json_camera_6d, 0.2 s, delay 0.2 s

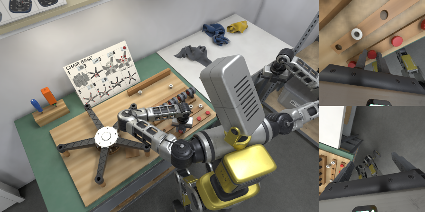R 582 -107 1137, 0 58 81, 96 23 -17, 110. L 125 142 1218, 1 58 81, 99 12 -10, 29. Base. Camera 1124, -1 -58 -81
{"right": {"position": [0.582, -0.107, 1.137], "rotation": [0.290, -0.779, 0.556, 0.957, 0.233, -0.173], "gripper": 0.110}, "left": {"position": [0.125, 0.142, 1.218], "rotation": [0.157, -0.805, 0.572, 0.988, 0.123, -0.098], "gripper": 0.029}, "base": [0.000, 0.000, 0.000]}

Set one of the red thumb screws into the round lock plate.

{"right": {"position": [0.582, -0.107, 1.137], "rotation": [0.290, -0.779, 0.556, 0.957, 0.233, -0.173], "gripper": 0.110}, "left": {"position": [0.125, 0.141, 1.218], "rotation": [0.156, -0.805, 0.572, 0.988, 0.122, -0.098], "gripper": 0.019}, "base": [0.000, 0.000, 0.000]}
